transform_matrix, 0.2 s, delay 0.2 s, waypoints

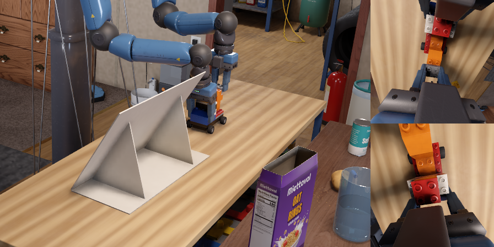R 473 -71 916, 0 22 -98, 100 1 0, 63. L 472 59 981, 0 0 -100, -100 0 0, 31. Base. Camera 1268 -1771 1687, -41 82 -39, 88 47 7
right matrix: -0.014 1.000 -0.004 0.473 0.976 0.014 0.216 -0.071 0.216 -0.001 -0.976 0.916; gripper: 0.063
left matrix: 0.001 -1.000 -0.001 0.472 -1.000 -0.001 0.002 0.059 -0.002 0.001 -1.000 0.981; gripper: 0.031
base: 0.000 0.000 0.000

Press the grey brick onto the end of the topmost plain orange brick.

right matrix: -0.004 1.000 0.003 0.473 0.976 0.003 0.216 -0.071 0.216 0.004 -0.976 0.914; gripper: 0.053
left matrix: 0.009 -1.000 -0.001 0.473 -1.000 -0.009 0.000 0.059 0.000 0.001 -1.000 0.977; gripper: 0.000
